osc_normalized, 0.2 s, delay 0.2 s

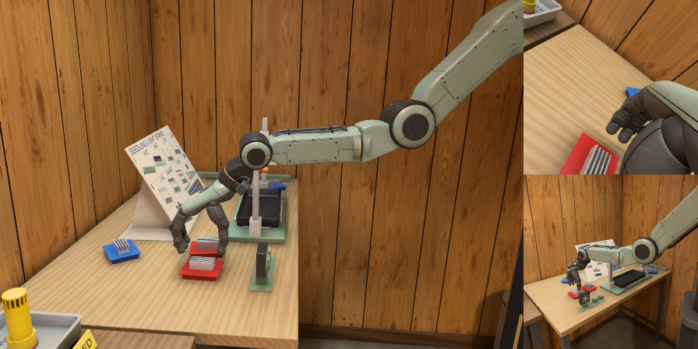R 205 725 72, 0 0 -100, 35 94 0, 74, tips 20 9 148, 28 103 150, 5 103 149, -16 103 145. Base. Camera -667 800 489, 93 -23 -27, -24 -97 1

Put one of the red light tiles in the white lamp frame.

[0.004, 0.003, -0.001, 0.000, 0.000, 0.000, -0.29, 0.000, 0.000, 0.000, 0.000, 0.000, 0.000, 0.000, 0.000, 0.000, 0.000, 0.000, 0.000, 0.000, 0.000, 0.000]
